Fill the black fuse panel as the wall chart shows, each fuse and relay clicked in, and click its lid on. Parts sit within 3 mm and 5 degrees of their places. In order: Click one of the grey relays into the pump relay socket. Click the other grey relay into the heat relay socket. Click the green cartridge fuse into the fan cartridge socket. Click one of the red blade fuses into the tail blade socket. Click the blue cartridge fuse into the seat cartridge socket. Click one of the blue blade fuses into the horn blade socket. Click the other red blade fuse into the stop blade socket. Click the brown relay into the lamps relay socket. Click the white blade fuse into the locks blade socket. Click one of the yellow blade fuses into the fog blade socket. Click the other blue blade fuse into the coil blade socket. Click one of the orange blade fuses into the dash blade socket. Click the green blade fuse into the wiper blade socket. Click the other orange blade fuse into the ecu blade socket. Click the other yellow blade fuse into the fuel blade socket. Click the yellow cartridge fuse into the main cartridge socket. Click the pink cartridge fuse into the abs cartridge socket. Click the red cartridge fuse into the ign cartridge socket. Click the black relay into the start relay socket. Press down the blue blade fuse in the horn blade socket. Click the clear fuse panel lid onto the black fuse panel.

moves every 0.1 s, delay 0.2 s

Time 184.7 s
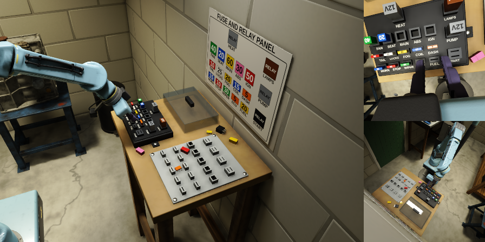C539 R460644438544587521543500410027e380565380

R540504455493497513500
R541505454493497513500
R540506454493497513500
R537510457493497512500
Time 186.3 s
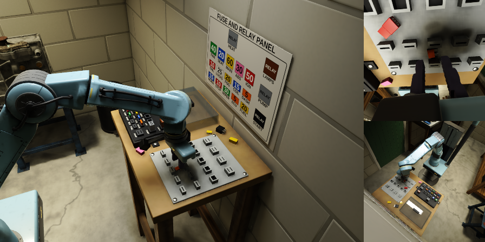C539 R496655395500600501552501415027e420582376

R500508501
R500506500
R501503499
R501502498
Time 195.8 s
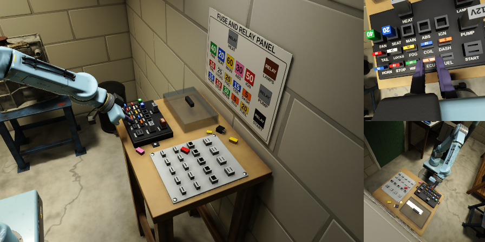C539 R454651444559576526540501408018e374566386

R500511500
R501514500499500502500
R501516500
R501518500498500503500
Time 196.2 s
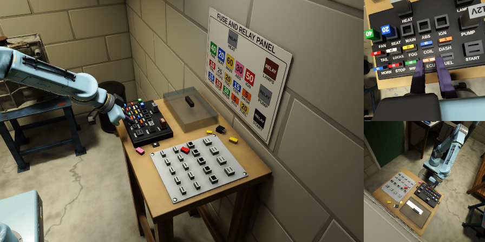C539 R454651444559577526540501408018e374566386

R501517500
R501518500
R500517500499501504500
R500512500499501504500
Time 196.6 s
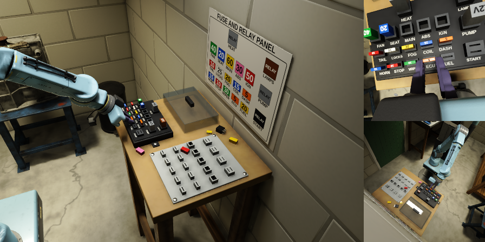C539 R455652444559576526540500408018e374567387

R500507500499500503500
R500504500500500502500
R499501500500500501500
R499500500
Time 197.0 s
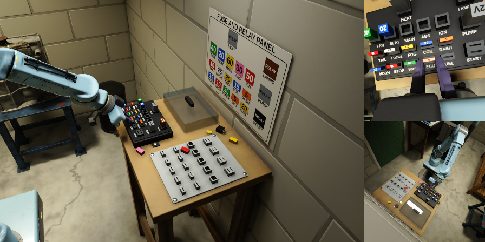C539 R455652444558577526540500408018e374567387

hold
hold
R500501500501500498500
R500501500501500496500
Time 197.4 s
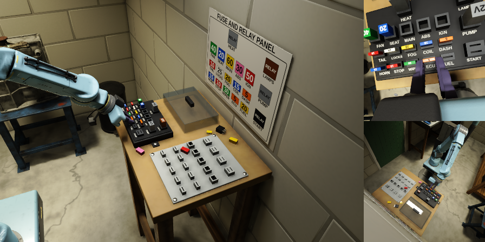C539 R455652444558577526540500408018e374567387

hold
hold
R500501500500500500500
hold
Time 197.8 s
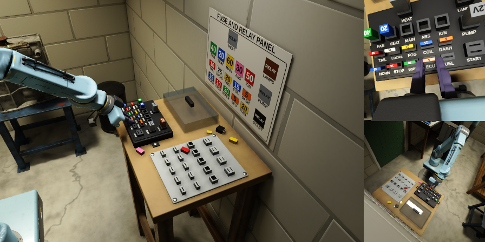C539 R455652444561575527540500408018e372567388

hold
R500501500500500500510
R500501500500500500505
hold
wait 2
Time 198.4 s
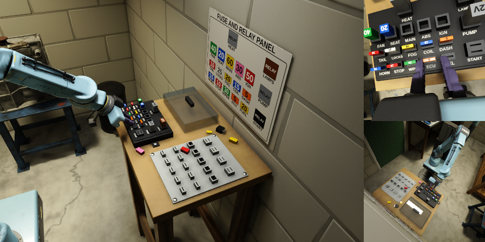C539 R455652444561575527540500408026e372567389

hold
R497491499
R495483498500499500500
R499480493499494501500
R505483489497489502500
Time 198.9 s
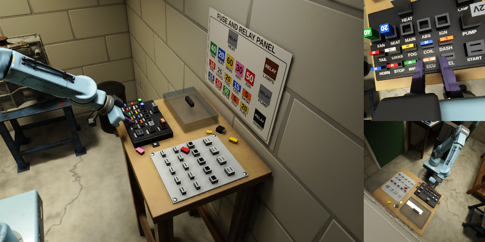C539 R454651444561575527540500408023e371567388

R509484487497487503504e517491469
R514489491498487502500e517496480
R521495494498488502500e521500488
R524497495498489502500e523502491
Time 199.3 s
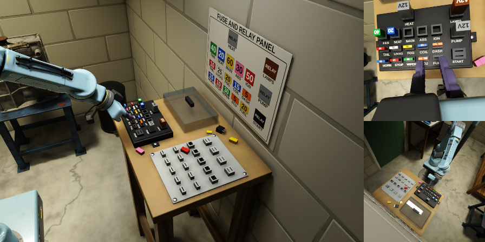C539 R455644440556577531550499413023e376563375

R523497496498489501500e523503493
R525497495498489501500e523504494
R530499495498488502500e527507496
R534500496498487502500
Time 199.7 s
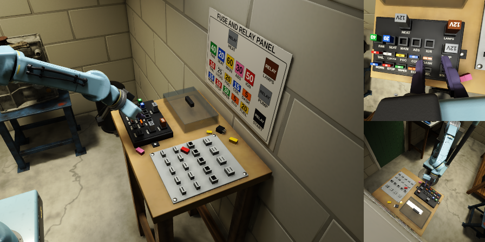C539 R465641437547579539566498425027e385563371

R537501496497486502500
R544503497497484502500
R553505498497481502500
R555508498496481502500
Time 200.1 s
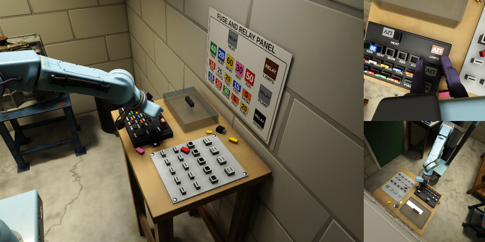C539 R477641436539581543577498436027e399567369

R550509500497483502500
R545509502497485502500
R541511502498487502500
R532512504498489501500
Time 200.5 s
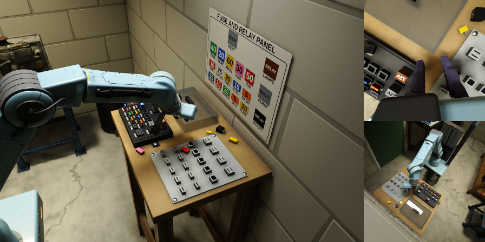C539 R499643435524585547591498459027e422581370

R528512505498491501500
R525512506499492501500
R519516506499494501500
R512514505499496500500
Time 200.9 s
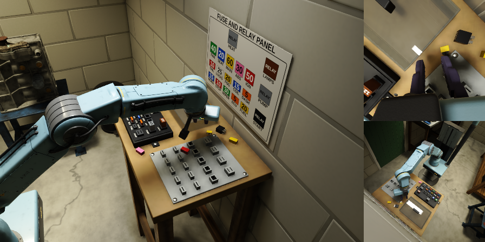C539 R516648436511587547598499478027e439600374

R506509504500498500500
hold
hold
hold
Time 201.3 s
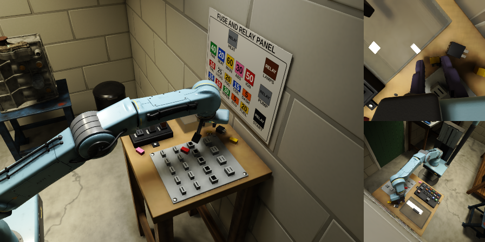C539 R522654438507588547599500485027e446613378

R502508500500500500497
R504514499
R503516499
R501512500
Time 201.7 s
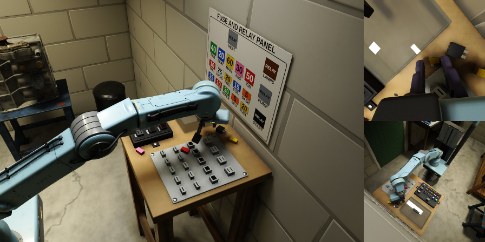C539 R522654438507588547599500485027e446613378

R500508500
R500506500
R501502500
R502501500
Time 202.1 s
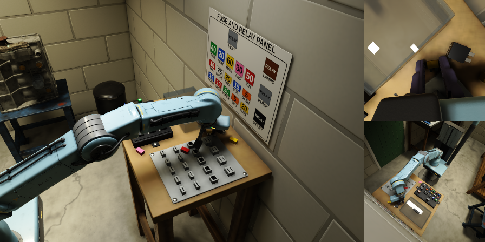C539 R523660438507588547599500485024e447615377

hold
hold
R501501500
R501501500500500500476
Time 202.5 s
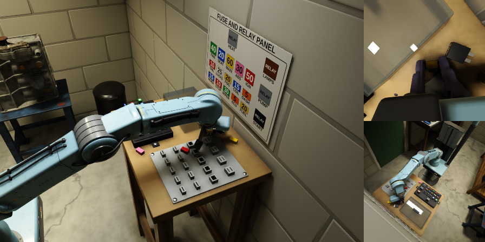C539 R524661438507588547599500485024e447616377

hold
hold
hold
hold
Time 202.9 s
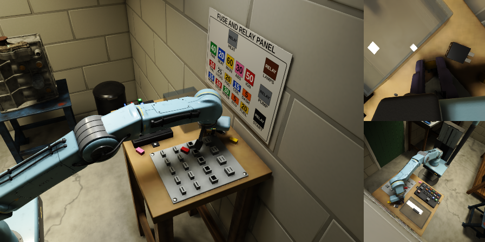C539 R524661438507588547599500485019e447616378

hold
hold
hold
R500494500
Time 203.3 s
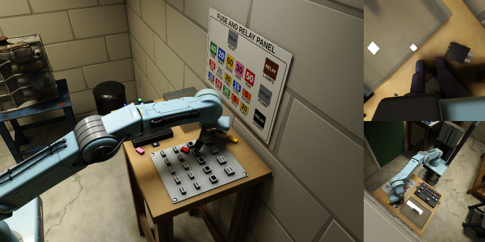C539 R524661438507588547599500485018e447616378

R499486498
R491482490
R483484480
R476487473
R473492470
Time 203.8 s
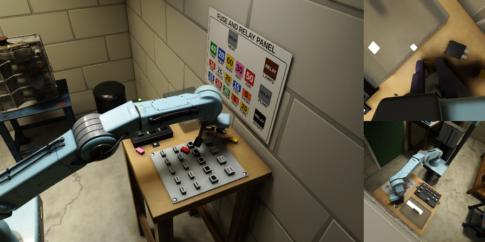C539 R523656436507588547599500485018e446612376

R471495467
R467496462
R461498457499499500500
R459499454
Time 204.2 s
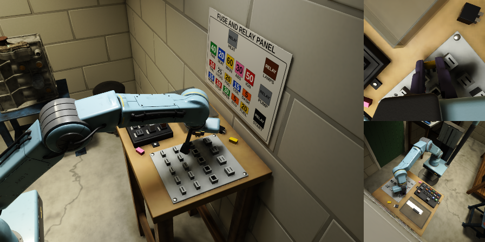C539 R511652423507588547599500485018e436592364

R459501454500499501500
R459503454500499501500
R460505455
R462508458500499501500e469481482
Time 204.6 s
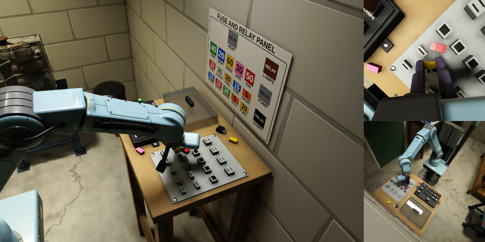C539 R494652404508588547599499486018e421577350

R466510461
R476514474
R487516485500499500500
R496514495
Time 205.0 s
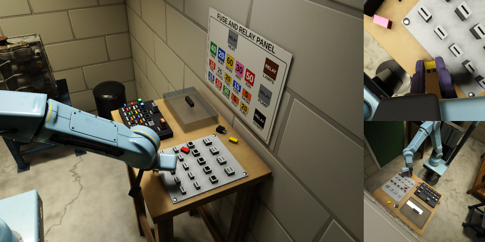C539 R478655386507588547599500486018e408568341

R499509499
R500506500
R500504500499500500510
R500502500500500500507
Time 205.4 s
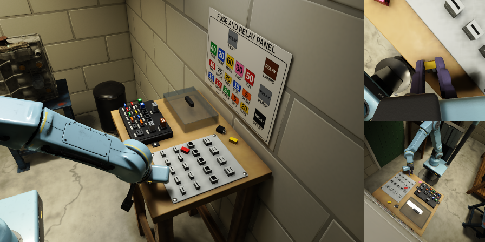C539 R474660383507588547599499487018e408568339

hold
hold
hold
hold
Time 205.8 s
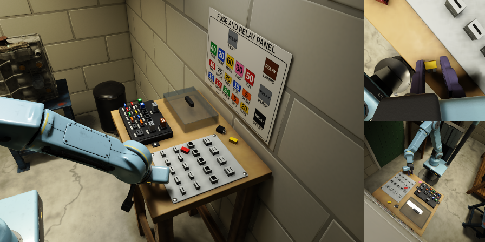C539 R474661383507588547599499487025e408568339

R498501500488500502500
R496500499477500503500
R497500500471499503500
R500499498468499503500
R501500498465500504500
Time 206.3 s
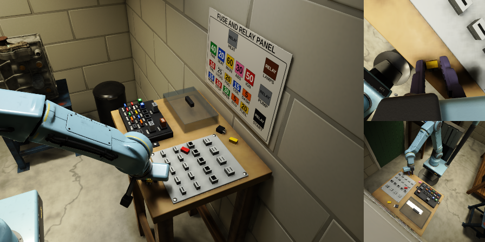C539 R474661383505593537599500488025e407568345

R500499498463500504500
R501499498461499504500
R501498498459499504500
R501498498459499504500
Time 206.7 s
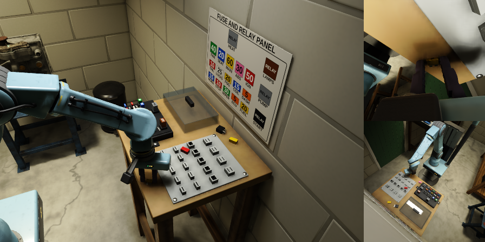C539 R473661381499600491599500488025e409571361

R500497500465499503500
R500498500472500502500
R500501500484500501500
R500503500494500501500
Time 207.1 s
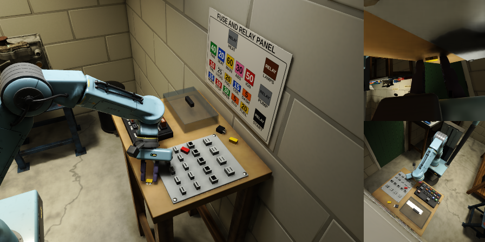C539 R473660381493575434599501490025e416580381

R501501499
R503502499500500500475
hold
hold
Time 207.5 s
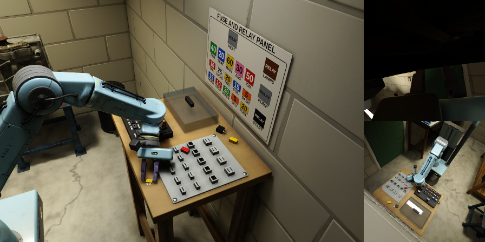C539 R473661381492565424599500490025e417585386

hold
hold
hold
hold
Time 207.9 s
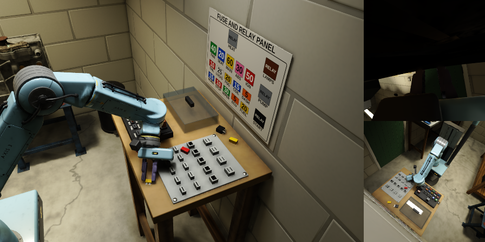C539 R474661381492565424599500490018e417585386

hold
R501495499
R500487501502501499500
R496480509509505494500
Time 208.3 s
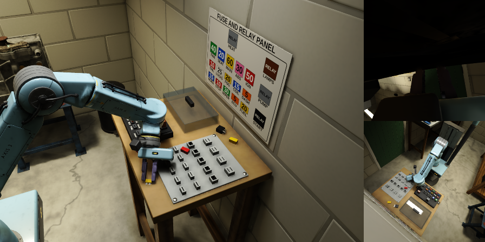C539 R474661381492565424599500490018e417585386

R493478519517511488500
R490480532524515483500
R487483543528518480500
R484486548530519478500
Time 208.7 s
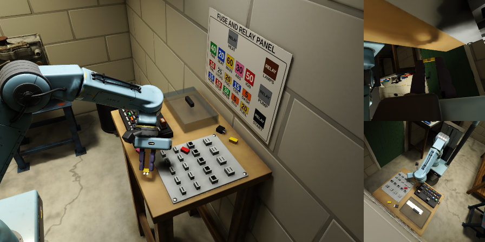C539 R472652386493578437597491478018e413579382

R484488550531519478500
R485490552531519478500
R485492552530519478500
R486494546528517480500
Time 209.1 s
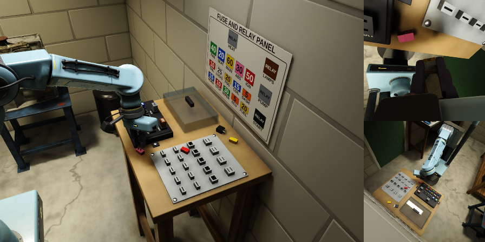C539 R466646407510597476581478445019e401570374

R488495541526515482500
R491496534522513484500
R493498527518511487500
R495500522516510489500
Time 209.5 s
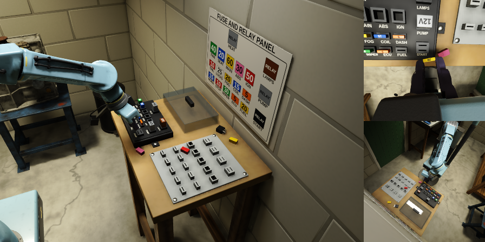C539 R460644426536593509558485420018e389564370

R495500519515510489500
R496503515512508491500
R497508509509505493500
R499508503506503496500
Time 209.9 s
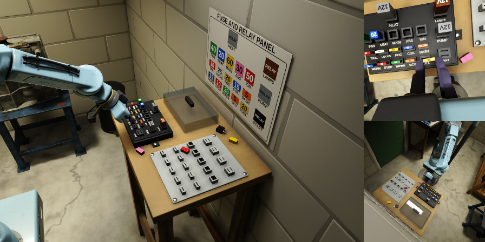C539 R458643436554581523544496410018e382563372

R499503501
hold
hold
R501504500
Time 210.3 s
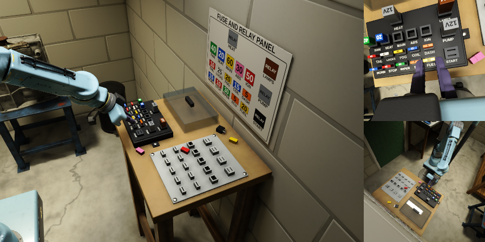C539 R457646437559577526540501408018e379563375

R501508500
R500509500
R499507499
R500506500
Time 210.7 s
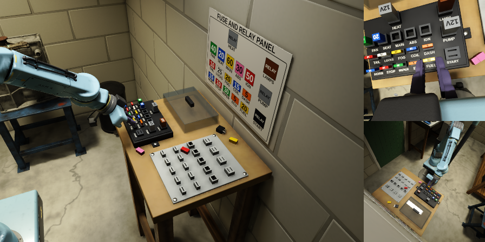C539 R458647437558577526540501408018e380563376

R500506500
R500505500
R500506500
R500506500
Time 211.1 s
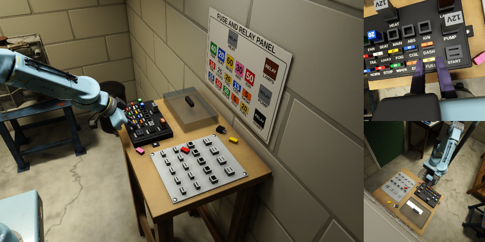C539 R458650437559577526540501408018e380564378

hold
hold
R500508500
R500511500499500502500
R500514500
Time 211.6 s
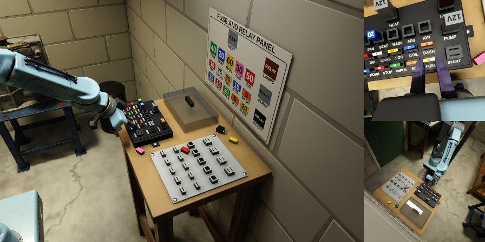C539 R457650437559576526540500408018e379564378

R501517500499500503500
R501519500498501504500
R501521500
hold
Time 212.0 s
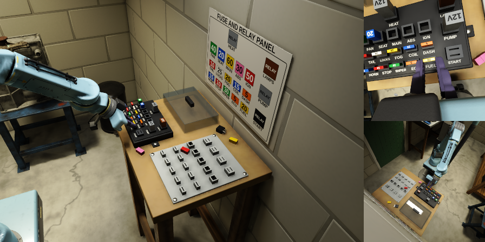C539 R457651437560576527540500409018e379564379

hold
R500512500499500503500
R500507500
R500504500500500502500
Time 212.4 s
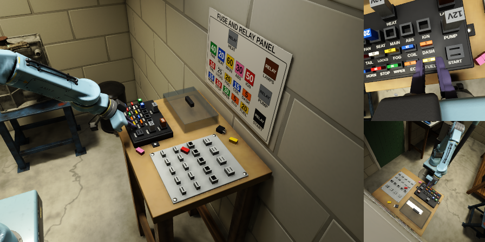C539 R458652437559576526540500408018e379565380

R500501500
R500500500
hold
hold
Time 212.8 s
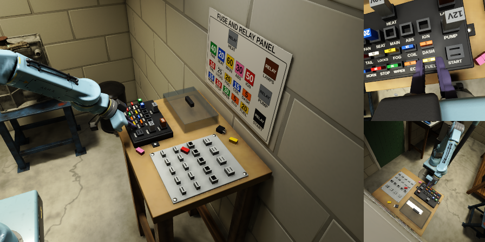C539 R458652437559577525540500408018e380565379

R500500500501500500510
R500500500501500500505
R500500500500500500500
hold
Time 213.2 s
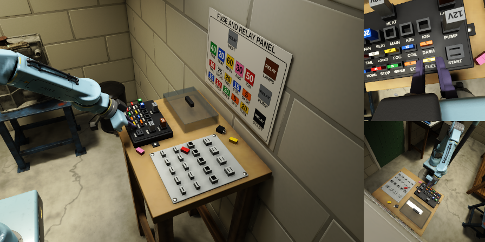C539 R458652437558577526540500408021e380565379

hold
hold
R497485499
R496471498501502501500
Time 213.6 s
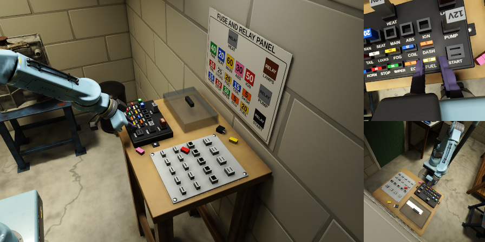C539 R458652437558577526540500408023e380565379

R502471497506509505500
R513482497512516510515
R526487494517522514500
R537490492519526516500
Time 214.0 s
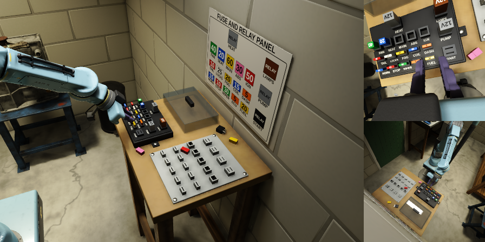C539 R458642436557578525531508405023e379562373

R544494492519527517500
R547497491520527517500
R548498490520526516500
R548499491519526516500
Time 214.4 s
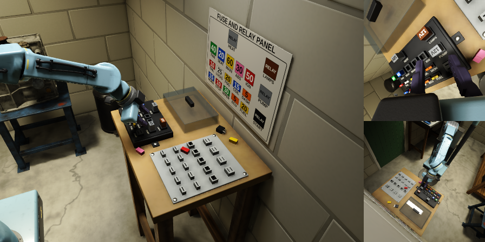C539 R472638433549583527494534406038e389564372

R548500492519526516500
R549501492519525515500
R550502491519525516500
R549504491518525516500
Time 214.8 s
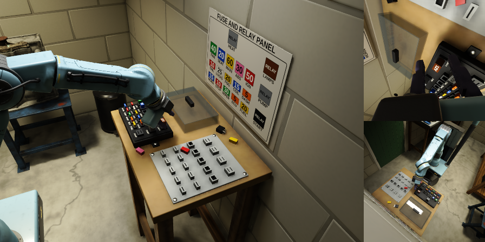C539 R495637429539585536445553435038e404571373

R549505492518526515500
R549505492519525515500
R550507492519526515500
R550509491519526516500
